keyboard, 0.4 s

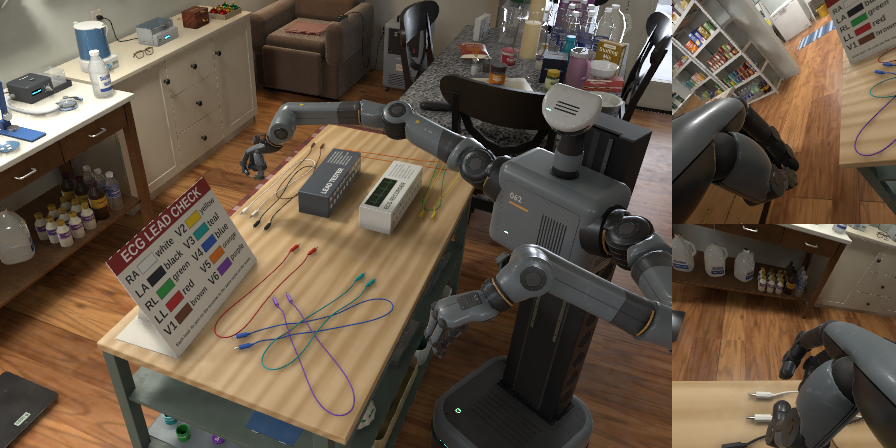R -270 978 1672, -17 95 -26, -62 10 78, 11, tips 17 27 108, 26 66 109, 6 44 75, -13 40 67. L 197 838 816, -19 98 -2, 97 19 12, 0, tips 16 -40 123, 24 -51 124, 6 -50 124, -13 -52 121. Base. Camera 1129, 0 57 82, 100 0 0

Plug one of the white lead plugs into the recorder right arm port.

R> d2 r1 w8 e1 x1
